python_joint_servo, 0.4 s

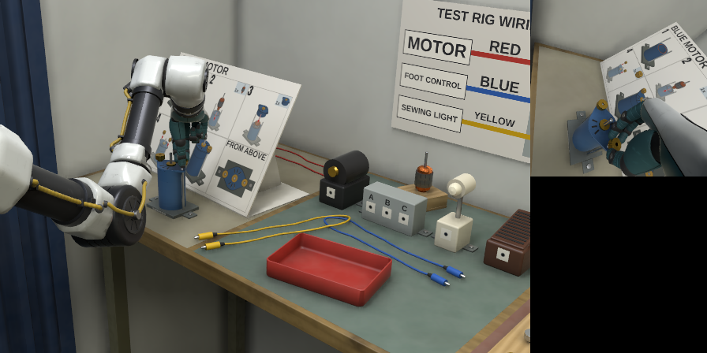R joints 49 17 83 24 -93 -11, 627 -326 985, 0 0 -100, 98 20 0, 12, tips 15 32 125, 24 57 125, 6 60 126, -10 43 56, -22 42 51. Torso joints 329. Base. Camera -661 -599 1477, 92 7 -38, 9 -100 2
arm.servo_j([0.846, 0.297, 1.454, 0.411, -1.621, -0.188])
arm.gripper.move(0.012)
arm.move_thumb(0.015, 0.032, 0.125)
arm.move_index(0.024, 0.057, 0.125)
arm.move_middle(0.006, 0.060, 0.126)
arm.move_ring(-0.010, 0.043, 0.056)
arm.move_little(-0.022, 0.042, 0.051)
torso.move(0.329)
base.move(0.000, 0.000, 0.000)

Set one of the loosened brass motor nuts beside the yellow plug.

arm.servo_j([0.875, 0.299, 1.458, 0.411, -1.653, -0.183])
arm.gripper.move(0.000)
arm.move_thumb(0.015, 0.045, 0.121)
arm.move_index(0.022, 0.052, 0.123)
arm.move_middle(0.006, 0.053, 0.123)
